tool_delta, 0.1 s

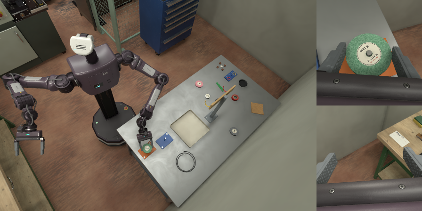R -646 1090 256, 1 50 -87, -98 -15 -9, 110. L -7 1461 393, 23 64 -73, -95 0 -30, 74. Base. Camera 2352, 5 89 46, 100 -5 0

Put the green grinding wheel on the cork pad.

R500500500500500500500 L523500480500501500486 B500500500
